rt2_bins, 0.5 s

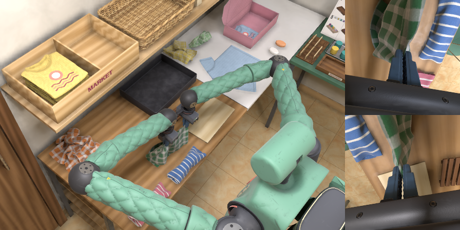R 631 -188 954, 1 0 -100, 100 2 1, 5. L 626 -33 955, 0 1 -100, -100 -2 0, 3. Base. Camera -25 700 2474, 39 -46 -80, -73 -68 4

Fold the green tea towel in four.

0 129 127 127 128 128 136 255 125 128 128 126 128 135 242 128 128 128
